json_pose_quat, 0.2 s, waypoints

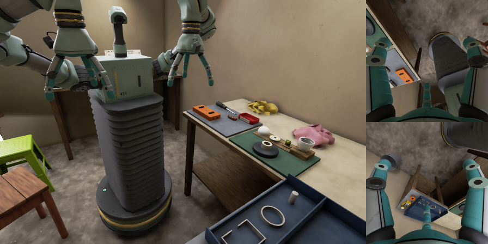R 435 -273 338, 1 0 -100, 0 100 0, 142, tips 0 -82 147, 71 41 147, -71 41 147. L 483 56 333, 1 0 -100, 0 -100 0, 142, tips 0 82 147, 71 -41 147, -71 -41 147. Base. Camera 960 -373 489, -68 58 -46, 64 77 3
{"right": {"position": [0.435, -0.273, 0.338], "rotation": [0.003, -0.001, 1.000, -0.001], "gripper": 0.142, "thumb": [0.000, -0.082, 0.147], "index": [0.071, 0.041, 0.147], "middle": [-0.071, 0.041, 0.147]}, "left": {"position": [0.483, 0.056, 0.333], "rotation": [0.001, 1.000, 0.000, 0.003], "gripper": 0.142, "thumb": [0.000, 0.082, 0.147], "index": [0.071, -0.041, 0.147], "middle": [-0.071, -0.041, 0.147]}, "base": [0.000, 0.000, 0.000]}

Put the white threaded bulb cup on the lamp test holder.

{"right": {"position": [0.442, -0.277, 0.334], "rotation": [-0.001, 0.000, 1.000, 0.001]}, "left": {"position": [0.490, 0.053, 0.329], "rotation": [-0.001, 1.000, 0.000, -0.001]}, "base": [0.025, 0.001, -0.010]}
